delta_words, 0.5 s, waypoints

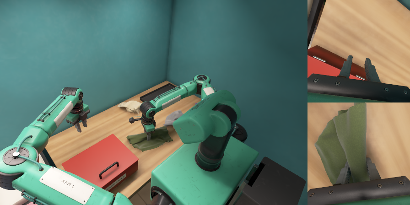R -10 825 743, 0 100 1, -36 -1 93, 37. L -352 688 669, 0 100 1, 44 -1 90, 31. Base. Camera 841, 2 61 79, 100 -3 0

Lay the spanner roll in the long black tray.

R up 4 tipaway 0 close 11 L right 0 B500500500
